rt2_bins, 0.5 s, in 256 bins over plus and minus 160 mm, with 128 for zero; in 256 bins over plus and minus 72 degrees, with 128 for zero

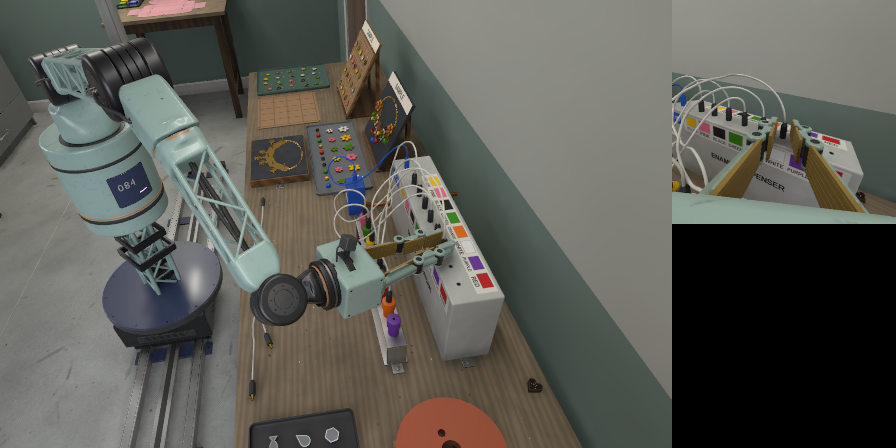R 1159 141 215, 39 91 -12, 92 -39 0, 26. Camera 1433 -451 844, -50 55 -66, 77 63 -7

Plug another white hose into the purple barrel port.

0 114 93 138 126 128 128 217
